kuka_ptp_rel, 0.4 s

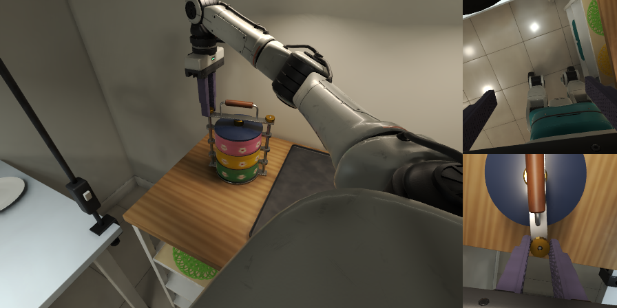R joints 88 50 -61 48 70 -109 162, 548 -511 229, 0 0 -100, -22 98 0, 27. L joints 139 21 -89 87 -44 108 -105, 333 68 469, 0 0 -100, 0 -100 0, 128. Torso joints 392. Base. Head -53 39. Camera 122 -68 552, 47 -62 -63, -79 -61 0

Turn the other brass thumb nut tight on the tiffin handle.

R: PTP_REL {A1 0.02, A2 -0.04, A3 -0.19, A4 -0.03, A5 0.06, A6 0.19, A7 -6.65}
R: GRIP(41.9)
L: PTP_REL {A1 -0.03, A2 -0.02, A3 -0.02, A4 -0.05, A5 -0.02, A6 0.01, A7 -0.04}
